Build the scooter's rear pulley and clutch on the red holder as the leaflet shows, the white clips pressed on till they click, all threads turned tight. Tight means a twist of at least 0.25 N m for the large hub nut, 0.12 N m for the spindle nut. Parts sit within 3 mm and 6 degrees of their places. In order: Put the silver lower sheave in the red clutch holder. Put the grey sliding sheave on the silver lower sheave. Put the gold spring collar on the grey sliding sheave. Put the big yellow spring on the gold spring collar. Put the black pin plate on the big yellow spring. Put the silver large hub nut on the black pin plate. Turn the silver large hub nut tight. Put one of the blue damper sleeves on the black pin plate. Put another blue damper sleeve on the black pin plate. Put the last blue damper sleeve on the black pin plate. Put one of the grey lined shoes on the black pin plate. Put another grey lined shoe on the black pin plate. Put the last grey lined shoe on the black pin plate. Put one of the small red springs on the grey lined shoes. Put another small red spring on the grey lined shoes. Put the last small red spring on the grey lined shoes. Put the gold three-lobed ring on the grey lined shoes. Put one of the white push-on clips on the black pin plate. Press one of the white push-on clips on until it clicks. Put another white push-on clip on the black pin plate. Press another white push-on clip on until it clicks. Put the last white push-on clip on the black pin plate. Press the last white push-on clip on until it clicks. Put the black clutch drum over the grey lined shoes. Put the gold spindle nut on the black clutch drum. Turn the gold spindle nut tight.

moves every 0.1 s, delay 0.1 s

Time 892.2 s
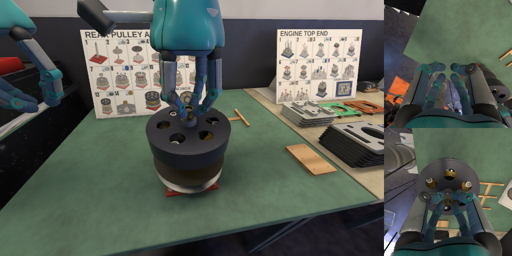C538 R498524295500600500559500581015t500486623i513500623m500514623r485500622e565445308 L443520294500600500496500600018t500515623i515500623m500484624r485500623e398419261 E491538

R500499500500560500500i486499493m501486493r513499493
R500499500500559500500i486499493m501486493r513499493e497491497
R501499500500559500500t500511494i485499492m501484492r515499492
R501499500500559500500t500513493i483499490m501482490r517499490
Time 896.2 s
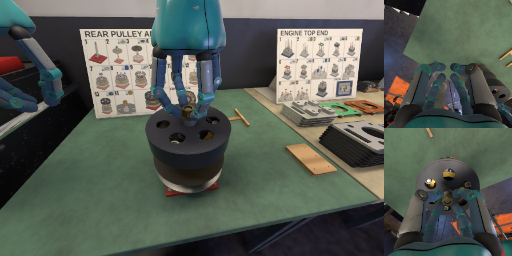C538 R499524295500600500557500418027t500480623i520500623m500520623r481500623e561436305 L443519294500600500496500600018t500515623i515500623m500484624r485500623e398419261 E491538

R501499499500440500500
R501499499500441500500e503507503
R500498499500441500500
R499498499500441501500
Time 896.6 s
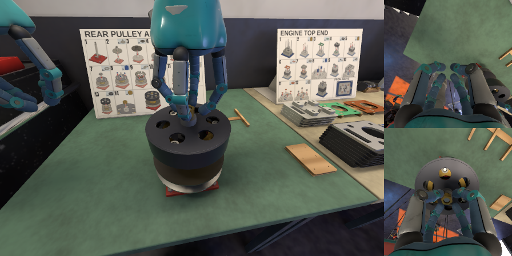C538 R499524295501600500600499493028t500480623i520500623m500521623r479500623e563440307 L443519294500600500496500600018t500515623i515500623m500484624r485500623e398419261 E491538

R500499499500441501500
R501499499501440501500
R500499499501441500500e503505502
R500499499500440500500
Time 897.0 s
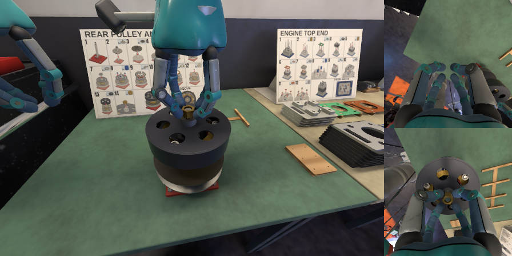C538 R499524295499600500568500573028t500480623i521500623m500521623r479500623e565444308 L443520294500600500496500600018t500515623i515500623m500484624r485500623e398419261 E491538

R500499499500441500500
R500499499501441500500
R500498499501441500500e501504501
R500498499500441500500
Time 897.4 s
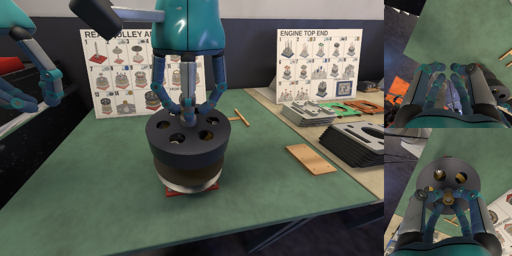C538 R499524295500600500487500599028t500480623i521500623m500521623r479500623e566448309 L443520294500600500496500600018t500515623i515500623m500484624r485500623e398419261 E491538

R500498499500440500500
R501499499500440500500
R500499499500445500500e501503501
R500499499500455500500
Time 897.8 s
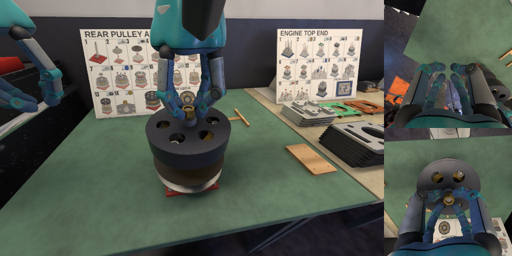C538 R499524295500600500415500552028t500480623i521500623m500521623r479500623e567450310 L443519294500600500496500600018t500515623i515500623m500484624r485500623e398419261 E491538

R500499499500465500500
R500499499500474500500
R500498500500484500500
R500498499500493500500
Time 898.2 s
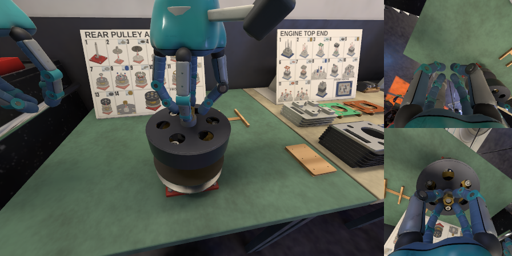C538 R499524295500600499400500507028t500480623i521500623m500521623r479500623e567452310 L443520294500600500496500600018t500515623i515500623m500484624r485500623e398419261 E491538

hold
hold
hold
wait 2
R499499500
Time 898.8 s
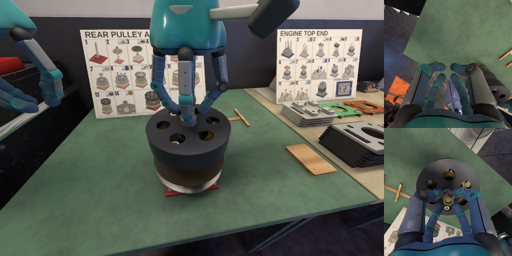C538 R499524295500600499400500504028t500480623i521500623m500521623r479500623e567452310 L443520294500600500496500600018t500515623i515500623m500484624r485500623e398419261 E491538

hold
R500499499
hold
hold
R500499499501503500500t500505500i495500500m500495500r504500500
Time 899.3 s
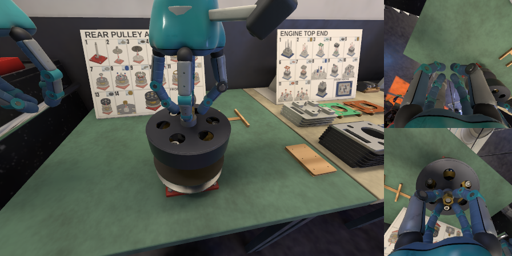C538 R499524295500600499400500504028t500480623i521500623m500521623r479500623e566452310 L443520294500600500496500600018t500515623i515500623m500484624r485500623e398419261 E491538

R500499499501508500500
R500498499500520500500i495500500m500495500r504500500
R500498499500534500500t500505500i495500500m500494500r504500500
R500499500500546500500t500505500i494500500m500495500r505500500e500494499
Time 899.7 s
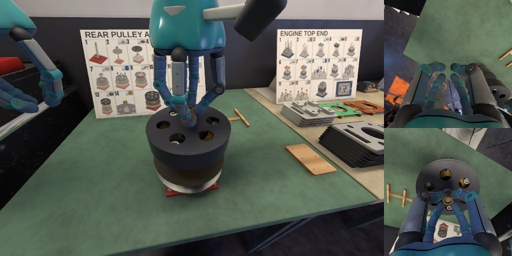C538 R498524295500600500403500526018t500484623i517500624m500516623r483500623e566451310 L443520294500600500496500600018t500515623i515500623m500484624r485500623e398419261 E491538

R500499500500554500500t500499500i499500499m500499499
R501499499500559500500t500502499i497500498m500496498r501500499
R501500499500559500500t500508496i489500494m500489494r508500495
R500499499500560500500t500513494i482500491m500482491r515500492e497493498
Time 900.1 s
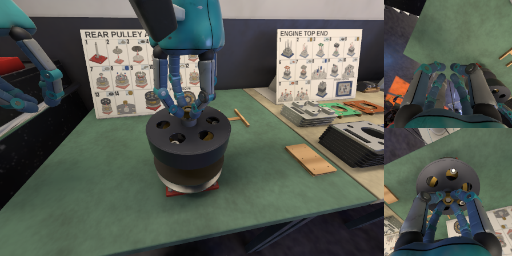C538 R499524295500600500452500588017t500485624i516500624m500516624r485500623e566449309 L443520294500600500496500600018t500515623i515500623m500484624r485500623e398419261 E491538

R500499499500560500500t500515492i478500488m500478488r518500490
R500499500500560500500
R501498500500559500500i480500489e498492498
R501498499500559500500m500480489
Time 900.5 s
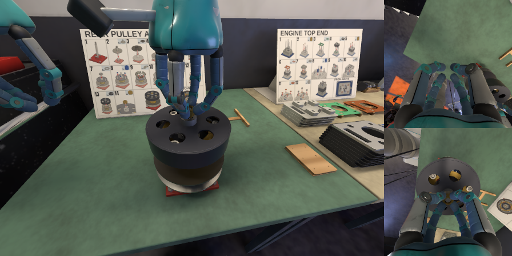C538 R498524295500600500539500592014t500486623i514500623m500514623r486500622e565446309 L443519294500600500496500600018t500515623i515500623m500484624r485500623e398419261 E491538

R500499499500559500500
R501499500500560500500e497491497
R501498500500560500500
R501498499500559500500
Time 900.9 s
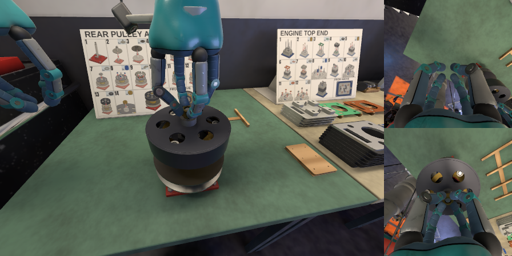C538 R498524295500600500596500528014t500486623i514500623m500514623r486500622e564443308 L443519294500600500496500600018t500515623i515500623m500484624r485500623e398419261 E491538

R501499500500559500500
R501499500500560500500e495489496
R501498500500560500500
R501498500500560500500
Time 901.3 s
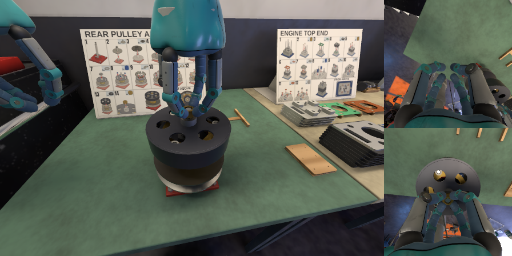C538 R498524295500600500582500443014t500486623i514500623m500514623r486500622e562439306 L443519294500600500496500600018t500515623i515500623m500484624r485500623e398419261 E491538

R501499500499560500500
R500499500499559500500e493488494
R500498500500559499500
R500498500500559499500
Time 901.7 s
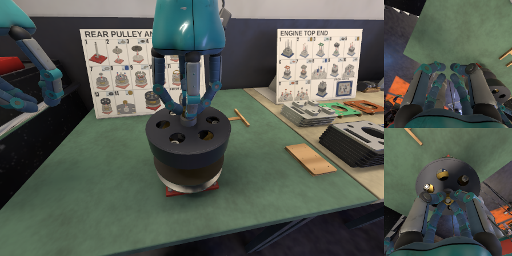C538 R498524295500600500507500400014t500486623i514500623m500514623r486500622e560434304 L443519294500600500496500600018t500515623i515500623m500484624r485500623e398419261 E491538

R500499500500558500500
R501499500500551500500
R501498500500542500500
R500499500500532500500
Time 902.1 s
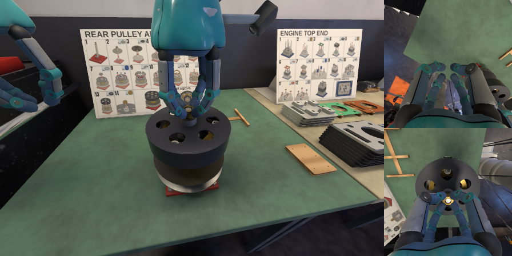C538 R499524295500600499433500425014t500486623i514500623m500514623r486500622e557429301 L443519294500600500496500600018t500515623i515500623m500484624r485500623e398419261 E491538

R500499500500523500500
R501498500500513500500
hold
hold
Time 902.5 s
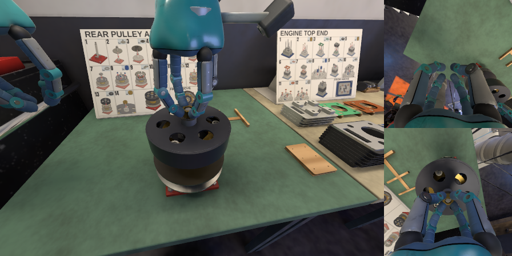C538 R499524295500600499415500448014t500486623i514500623m500514623r486500622e556427300 L443519294500600500496500600018t500515623i515500623m500484624r485500623e398419261 E491538

hold
R500499500501496500500t500508496i490500495m500489495r509500496
R500499500501491500500t500499500i499500500m500499500r501500500
R501498500500479500500t500498500i501500500m500501500r499500500
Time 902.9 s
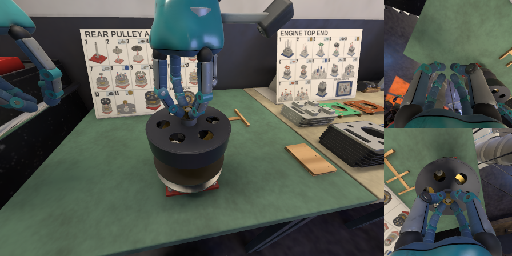C538 R498524295500600500417500445015t500486623i514500623m500515624r486500622e556427300 L443519294500600500496500600018t500515623i515500623m500484624r485500623e398419261 E491538

R501499500500466500500t500497500i502500500m500503500r497500500
R500499500500453500500t500497499i503500499m500503499r496500499
R500499499500445500500t500495500i505500499m500505499r494500500
R500499498501441500500r495500500
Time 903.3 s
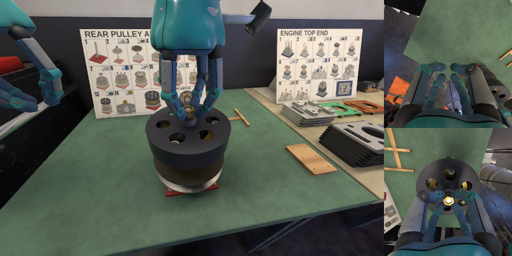C538 R498524295500600500459500409022t500482623i517500623m500518624r482500622e558430302 L443519294500600500496500600018t500515623i515500623m500484624r485500623e398419261 E491538

R500499499501440500500i503500500m500503500r498500501
R500499499500441500500m500501500e505510505
R500499499500441500500
R500498499500441500500
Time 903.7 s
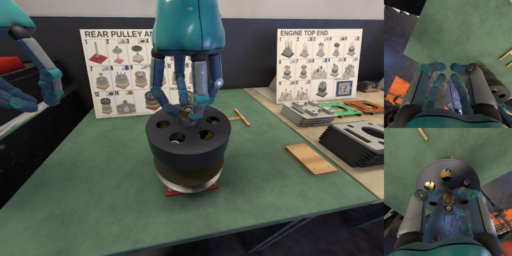C538 R499524295500600500545500411028t500479623i521500623m500521623r479500623e561436305 L443519294500600500496500600018t500515623i515500623m500484624r485500623e398419261 E491538

R500499499500441500500
R500499499500441501500e504508503
R501499499500441501500
R500498498501441500500
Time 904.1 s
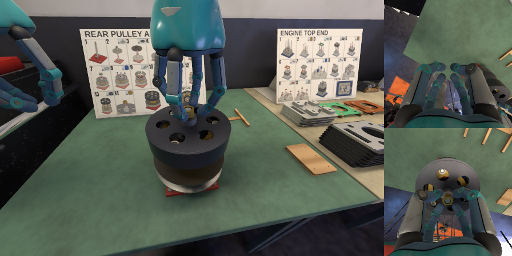C538 R498524295500600500598500479028t500479623i521500623m500521623r479500623e563440306 L443519294500600500496500600018t500515623i515500623m500484624r485500623e398419261 E491538

R500499499501440500500
R500499499500441500500
R501499499500441500500e503506502
R500498499500440501500
